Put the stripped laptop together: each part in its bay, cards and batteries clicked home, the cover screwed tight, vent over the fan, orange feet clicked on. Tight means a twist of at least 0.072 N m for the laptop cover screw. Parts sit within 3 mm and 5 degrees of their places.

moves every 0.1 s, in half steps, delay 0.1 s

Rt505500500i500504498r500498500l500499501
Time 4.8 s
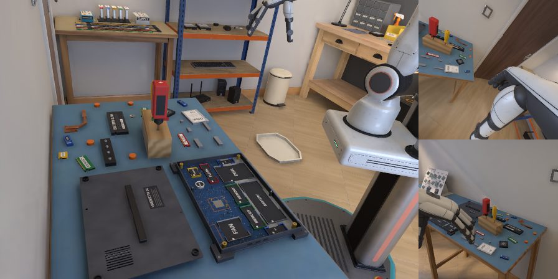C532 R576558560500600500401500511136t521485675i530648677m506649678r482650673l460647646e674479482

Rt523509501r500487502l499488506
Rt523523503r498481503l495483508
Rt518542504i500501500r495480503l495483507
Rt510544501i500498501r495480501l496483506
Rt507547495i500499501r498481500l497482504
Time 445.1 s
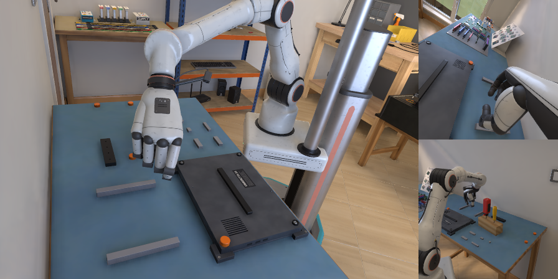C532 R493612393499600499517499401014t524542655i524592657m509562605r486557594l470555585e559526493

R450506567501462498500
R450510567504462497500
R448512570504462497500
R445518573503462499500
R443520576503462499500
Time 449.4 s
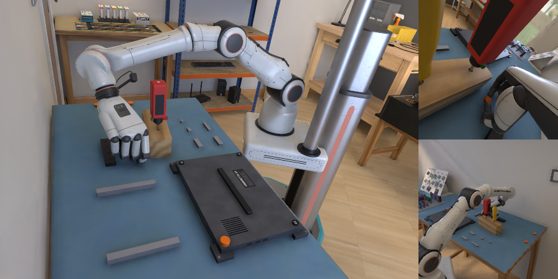C532 R465636430501600500573500432005t524547654i525586656m509562593r486558583l470558575e528553493

R501476503t501503499i501496499m500501499r499502499
R505462494
R512450486499502502500r500501499
R524440470500504500500
R541434456500508500500
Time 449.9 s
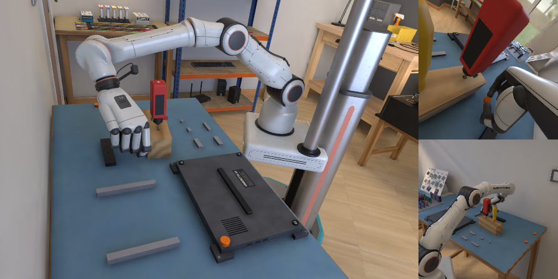C532 R466627428500600500573500431006t525547654i526585656m509563592r486560582l469559574e529551493

R558442444500512500500
R575454442500514500500
R584472446500514500500
R591484450498514499500
R594496454497516501500
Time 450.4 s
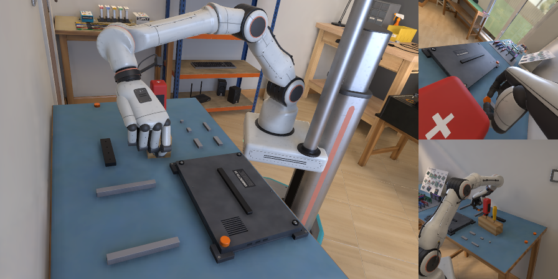C532 R483616413500600501564501423006t525547654i526585656m509563592r486560581l469559574e542538491

R596502457497516501500
R597506460498516499500
R596508462498516499500
R598510463497518501500
R600510464497518501500
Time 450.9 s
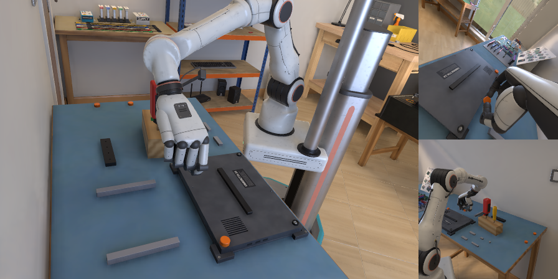C532 R509617401500600501552501414006t525547654i526585656m509563592r486560581l469559574e559526493

R600510464498518499500
R597508464498516499500
R597506464497516501500
R598504463497516501500
R598504463498516499500
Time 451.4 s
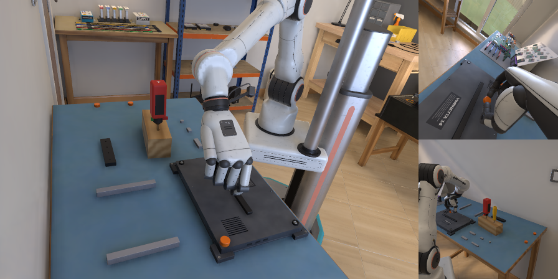C532 R535620390500600501537501407006t525547654i526585656m509563592r486560581l469559574e573519497

R598504463498514499500
R598502463498514499500
R598502463497514501500
R592506466497512501500
R584506467498508499500
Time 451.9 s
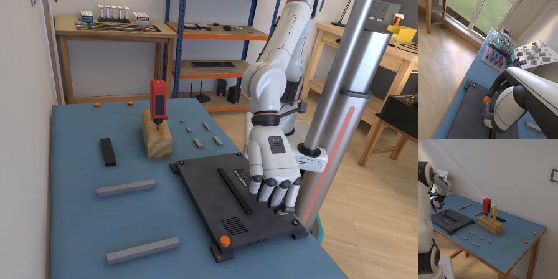C532 R561621379500600501524501403006t525547654i526585656m509563592r486560581l469559574e583516498

R565512475498506499500
R548518482
R527516491
hold
hold
